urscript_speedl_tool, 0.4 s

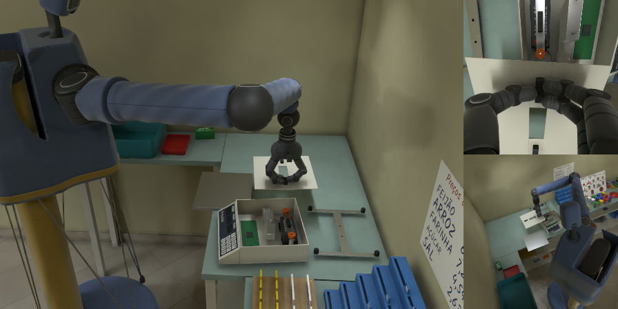R 189 889 1370, 0 100 0, -100 0 3, 7, tips 0 -18 158, 15 12 159, -15 12 160. Base. Camera 1048, 0 49 87, 100 1 0

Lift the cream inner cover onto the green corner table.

speedl(in_tool([-0.199, -0.047, 0.089, 0.01, 0.01, 0.06]), a=5)
rq_move(255)
set_thumb([0.000, 0.000, 0.000])
set_index([0.000, 0.000, 0.000])
set_middle([0.000, 0.000, 0.000])
set_base([0.000, 0.000, 0.000])
